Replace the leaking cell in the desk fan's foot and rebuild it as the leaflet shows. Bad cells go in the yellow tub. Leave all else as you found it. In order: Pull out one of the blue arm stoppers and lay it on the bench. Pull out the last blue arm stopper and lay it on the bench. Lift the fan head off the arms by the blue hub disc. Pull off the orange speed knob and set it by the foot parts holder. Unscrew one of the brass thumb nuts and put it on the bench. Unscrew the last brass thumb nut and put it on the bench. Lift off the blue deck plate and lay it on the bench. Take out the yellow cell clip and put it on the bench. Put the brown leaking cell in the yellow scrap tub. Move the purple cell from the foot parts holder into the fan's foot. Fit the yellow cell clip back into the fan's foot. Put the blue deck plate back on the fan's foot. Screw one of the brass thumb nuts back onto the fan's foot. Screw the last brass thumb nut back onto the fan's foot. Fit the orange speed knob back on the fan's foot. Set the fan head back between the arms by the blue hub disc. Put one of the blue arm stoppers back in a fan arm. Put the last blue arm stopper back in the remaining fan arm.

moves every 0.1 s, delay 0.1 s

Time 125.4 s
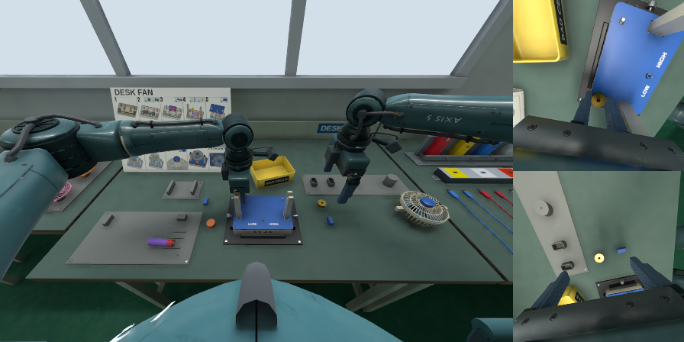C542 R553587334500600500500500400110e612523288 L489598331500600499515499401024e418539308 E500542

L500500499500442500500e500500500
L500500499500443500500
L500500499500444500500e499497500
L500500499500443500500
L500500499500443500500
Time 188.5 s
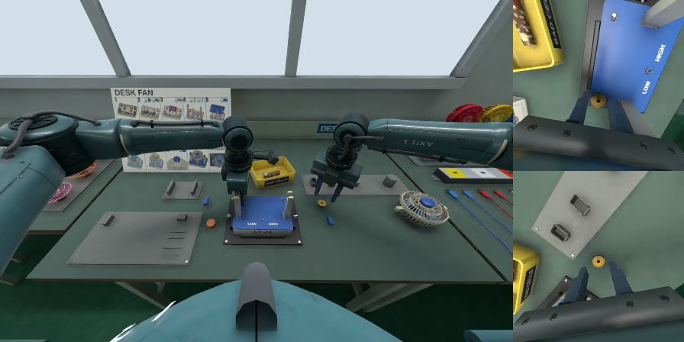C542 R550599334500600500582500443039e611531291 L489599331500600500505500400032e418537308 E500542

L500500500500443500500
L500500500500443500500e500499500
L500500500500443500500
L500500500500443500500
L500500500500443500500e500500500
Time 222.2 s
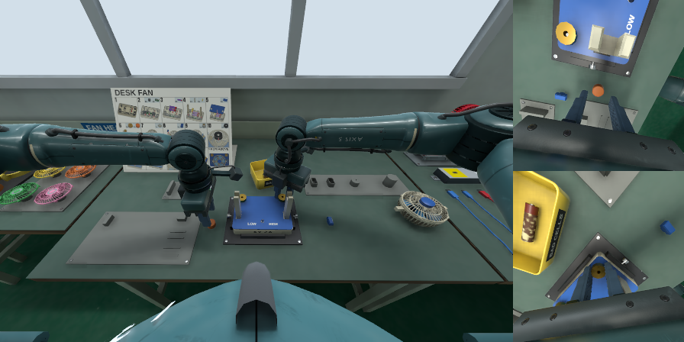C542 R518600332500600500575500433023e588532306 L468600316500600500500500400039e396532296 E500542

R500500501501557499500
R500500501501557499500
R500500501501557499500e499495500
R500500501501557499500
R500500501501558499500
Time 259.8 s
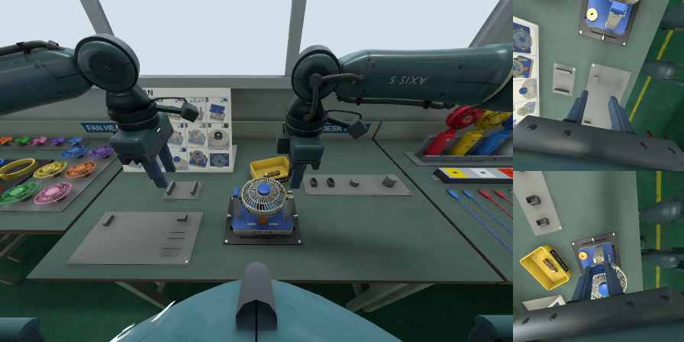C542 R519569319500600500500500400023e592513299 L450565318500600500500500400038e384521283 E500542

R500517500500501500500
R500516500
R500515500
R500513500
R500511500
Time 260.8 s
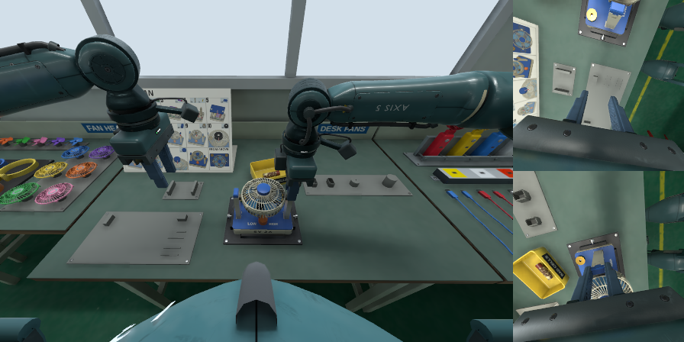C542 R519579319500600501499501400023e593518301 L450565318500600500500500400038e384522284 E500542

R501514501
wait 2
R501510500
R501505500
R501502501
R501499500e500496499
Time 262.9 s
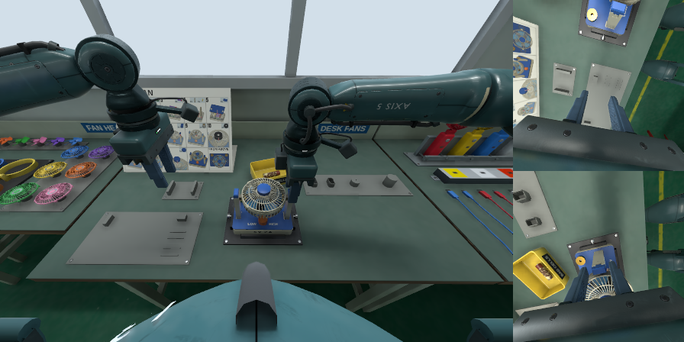C542 R519579319500600500499500400038e593518301 L450565318500600500500500400038e384521283 E500542

R506484500
R521481500
R536482499
R545486499
R548490499
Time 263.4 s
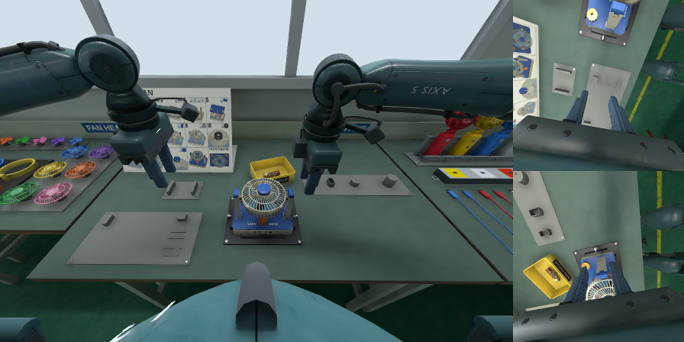C542 R530571319500600500499500400038e600516296 L450565318500600500500500400038e384522283 E500542

R548492499
R545493499e529505471
R538494500e522504475
R529496500e516504481
R519498500
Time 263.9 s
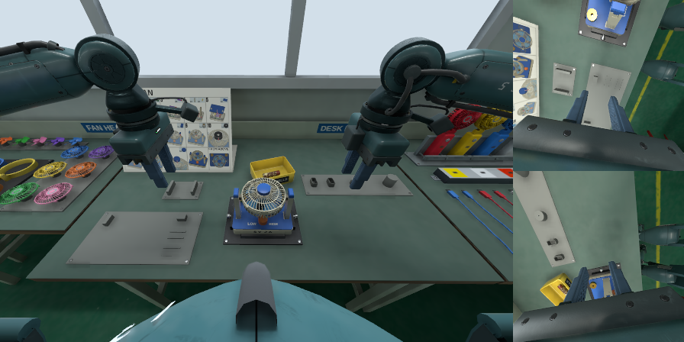C542 R552567319499600500499500400038e616519281 L450565318500600500500500400038e384521283 E500542

R511499500
hold
R501500500
hold
hold
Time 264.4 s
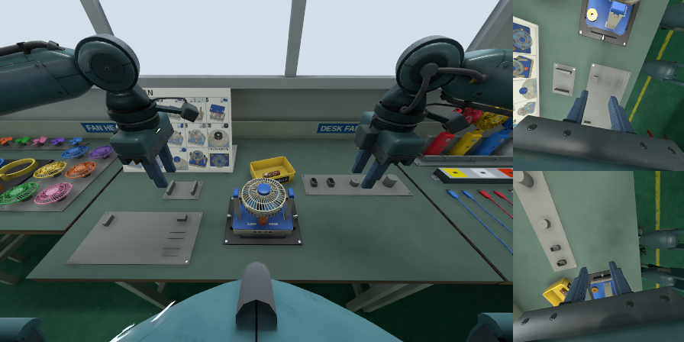C542 R556566319500600500499500400038e619520277 L450565318500600500500500400038e384521283 E500542

hold
hold
hold
hold
hold
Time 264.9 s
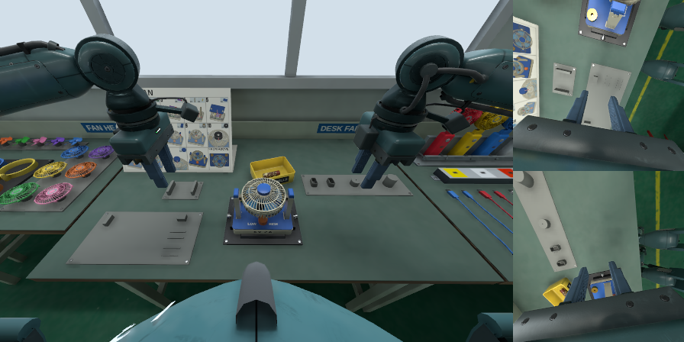C542 R556566319500600500499500400038e619520277 L450565318500600500500500400038e384521283 E500542

done
